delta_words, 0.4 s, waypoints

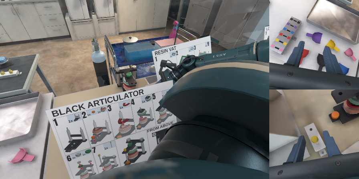R 91 444 447, -68 73 -5, -7 0 100, 40. L -641 279 -38, -39 71 59, 83 0 56, 43. Base. Head -49 43. Camera 1419, 0 69 73, 100 0 0

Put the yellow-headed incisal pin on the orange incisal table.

R left 2 down 6 tipaway 0 L right 0 B500500500 E501500
